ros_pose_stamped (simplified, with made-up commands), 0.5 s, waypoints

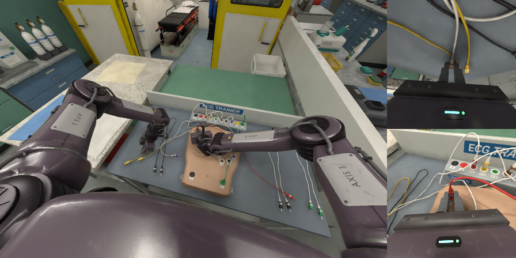R 565 109 93, 74 36 -56, 44 -90 0, 12. L 395 401 20, -29 46 -84, -84 -55 -1, 12. Base. Camera 122 17 718, 58 15 -80, 26 -97 0
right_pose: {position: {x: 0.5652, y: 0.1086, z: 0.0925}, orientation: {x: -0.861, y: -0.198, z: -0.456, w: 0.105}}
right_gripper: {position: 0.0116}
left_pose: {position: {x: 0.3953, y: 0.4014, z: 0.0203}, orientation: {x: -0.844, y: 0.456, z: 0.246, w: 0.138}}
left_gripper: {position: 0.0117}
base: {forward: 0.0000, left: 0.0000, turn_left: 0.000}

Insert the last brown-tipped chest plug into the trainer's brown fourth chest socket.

right_pose: {position: {x: 0.5634, y: 0.1080, z: 0.0930}, orientation: {x: -0.864, y: -0.198, z: -0.451, w: 0.105}}
right_gripper: {position: 0.0216}
left_pose: {position: {x: 0.4017, y: 0.3701, z: 0.0912}, orientation: {x: -0.872, y: 0.460, z: 0.144, w: 0.083}}
left_gripper: {position: 0.0000}
base: {forward: 0.0002, left: 0.0000, turn_left: 0.000}
